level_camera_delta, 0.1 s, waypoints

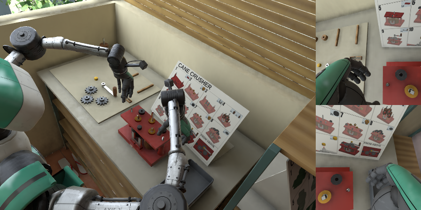R 106 659 540, -38 92 2, 92 37 15, 63, tips 15 5 125, 21 82 126, 4 83 125, -12 84 122, -28 75 109. L -78 660 740, -2 92 -39, -23 -38 -90, 55, tips 15 -14 125, 21 -86 125, 4 -83 125, -12 -83 121, -27 -77 109. Base. Camera 846, 6 68 73, 100 -9 0

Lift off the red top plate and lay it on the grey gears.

R502504504504523513473t500513500i500484500m500484500r500484500l500486500 L502506502487477497475t500488500i500516500m500516500r500516500l500516500 B500500500
